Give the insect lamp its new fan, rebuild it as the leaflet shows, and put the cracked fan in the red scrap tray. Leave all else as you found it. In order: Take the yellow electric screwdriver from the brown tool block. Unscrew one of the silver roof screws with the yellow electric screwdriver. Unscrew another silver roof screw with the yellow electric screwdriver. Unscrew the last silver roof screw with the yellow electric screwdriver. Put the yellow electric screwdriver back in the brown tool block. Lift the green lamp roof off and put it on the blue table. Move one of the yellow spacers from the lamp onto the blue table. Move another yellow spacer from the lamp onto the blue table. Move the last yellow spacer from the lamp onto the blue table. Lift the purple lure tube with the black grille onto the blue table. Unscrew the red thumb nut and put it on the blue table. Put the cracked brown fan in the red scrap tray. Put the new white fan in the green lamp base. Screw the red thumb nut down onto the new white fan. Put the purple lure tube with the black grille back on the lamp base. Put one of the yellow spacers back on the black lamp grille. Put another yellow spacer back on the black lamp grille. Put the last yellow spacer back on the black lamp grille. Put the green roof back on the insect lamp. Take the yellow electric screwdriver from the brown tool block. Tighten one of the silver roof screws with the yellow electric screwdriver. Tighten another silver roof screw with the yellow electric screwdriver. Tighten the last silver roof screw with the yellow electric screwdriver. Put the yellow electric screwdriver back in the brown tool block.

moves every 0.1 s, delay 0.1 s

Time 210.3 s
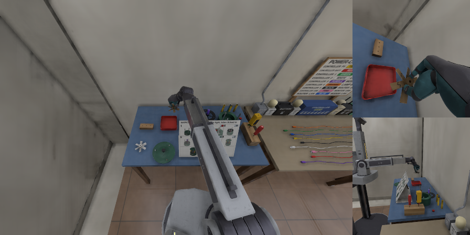C550 R493663420508599512420499559002t516531622i516564623m507532570r492529564l483531556e519614376

B494522500
B495517500
B497512500
B498506500
hold
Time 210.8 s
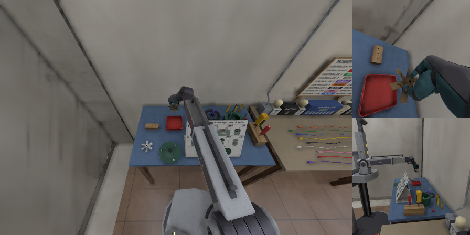C550 R495664418508599512420499559002t516531622i516564623m507532570r492529564l483531556e520615374

hold
hold
hold
R501506500500507500500
R501514501500514500500
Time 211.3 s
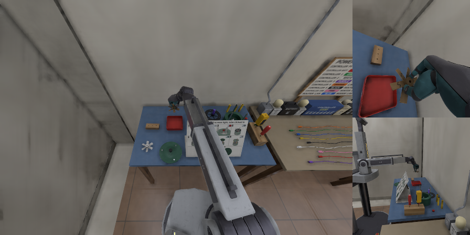C550 R496664418508599511420499560002t516531622i516564623m507532570r492529564l483531556e521615374

R501518501500517500500
R501519501500517500500
R501520500500517499500
R501520500500518499500
R501520500501518499500
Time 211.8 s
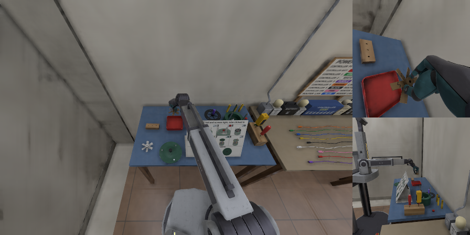C550 R496674419511599508443500582002t516531622i516564623m507532570r492529564l483531556e516623370

R501520501501517500500
R502519501500517500500
R501520501500518499500
R501519500500518499500
R501520500500518499500
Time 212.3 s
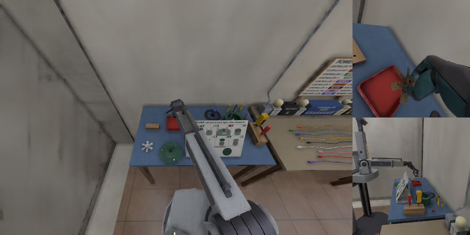C550 R496685419514599504473500596002t516531622i516564623m507532570r492529564l483531556e509631368

R501520501500518499500
R501520501500518500500
R502520501500517500500
R501521500500515499500
R501527500500509499500
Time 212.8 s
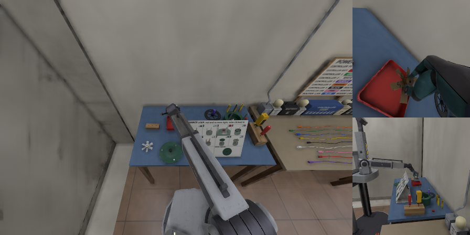C550 R497696419515599499505501600002t516531622i516564623m507532570r492529564l483531556e501640368

R501532500
R501534500
R500531501500500500500
R500526500
R501520500
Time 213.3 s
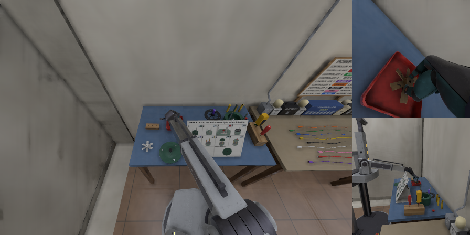C550 R497713419515599498511501599002t516531622i516564623m507532570r492529564l483531556e498656369

R501510500
Rt501509497i501491498
Rt500503499i500497499
R501500500t500499500i500501500r500500501
Rr500500501
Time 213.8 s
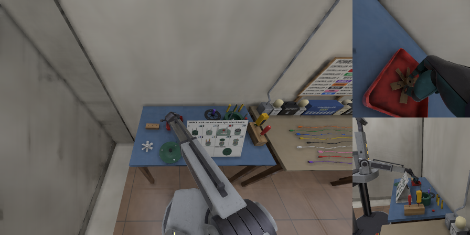C550 R497716419515599498510501599004t516530622i516565622m507532570r492529564l483531556e498659370

Rt500499500r500500499
Ri500501500r500500499
Rt500497500i500503500
Rt500492500i500508500m500500503r500500503l500500503
Rt500492500m500501507r499501506l500500505
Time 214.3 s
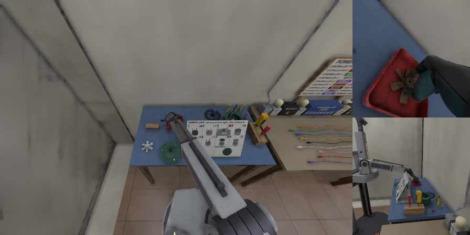C550 R497716419515599498510501599008t516528622i516568623m507532570r493529565l483531557e499659369

Ri499505500m500500509l500501510
Rt499498500i499501500m500503510l500501506
Rr500501503
Rm499503505r500501503l500500502
Rm499501503l500501503
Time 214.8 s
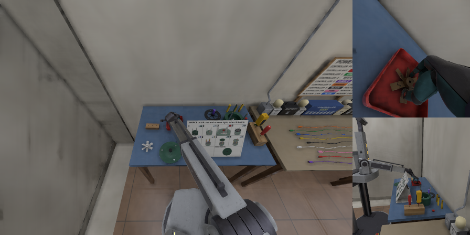C550 R497716419515599498510501599019t515521622i515574623m507535583r492530573l482531565e499659369

Rm500501503r499501503
Rl500501502
Rm500501502r500500502l500501502
Rl500501502
Rr500500501
R500501500r500500501
R500502500l500500501
hold
Rl500500502
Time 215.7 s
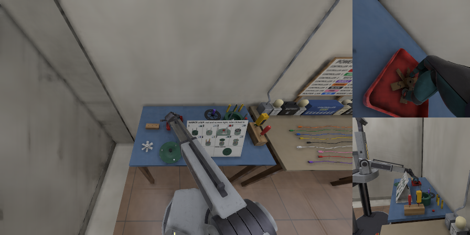C550 R497716419515599498510501599020t515521622i515574623m506536587r491531578l482533569e498659369

hold
hold
R501490500
R500479499
R495473494
R488473487
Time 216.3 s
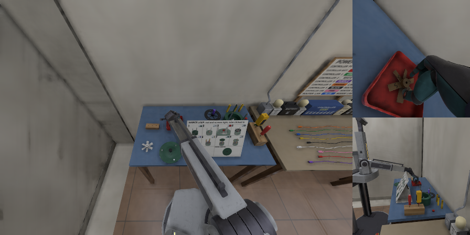C550 R497711418515599498510501599020t515521622i515574623m506536587r491532578l482533570e498655369

R478480477500498500500
R470489469500496500500
R466497464500495501500
R466500464500495501500
R466502464500496500500
